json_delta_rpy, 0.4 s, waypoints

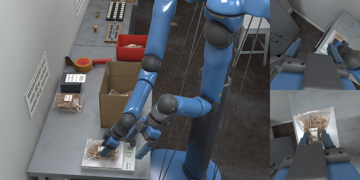R 509 88 871, 45 -22 -87, -43 -90 0, 49. L 442 305 1102, 57 1 -82, 1 -100 0, 94. Base. Camera 773 1099 2112, -29 -71 -64, -93 36 2

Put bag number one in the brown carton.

{"right": {"position": {"x": 0.0, "y": 0.0, "z": 8.0}, "rotation": {"roll": 0.2, "pitch": 0.0, "yaw": 0.5}, "grip": 0.70}, "left": {"position": {"x": -0.2, "y": -0.6, "z": 0.3}}, "base": {"forward": -0.3, "left": -0.8, "turn_left": 0.0}}
